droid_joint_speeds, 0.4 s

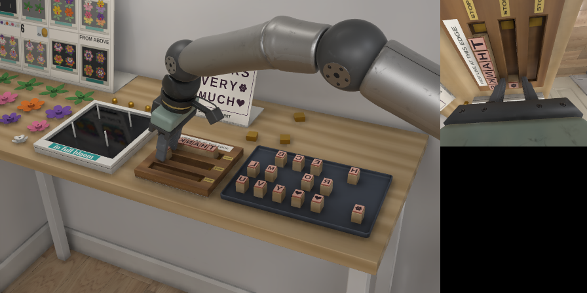R joints 3 64 -17 51 23 51 -21, 793 -129 37, 29 -1 -96, 1 100 -1, 35. Torso joints 471. Base. Camera 204 720 705, 40 -74 -55, -89 -45 -4

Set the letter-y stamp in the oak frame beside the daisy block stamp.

[0.00, -0.05, 0.00, 0.01, -0.01, 0.04, 0.01, 0.68, 0.000, 0.000, 0.000, 0.000]
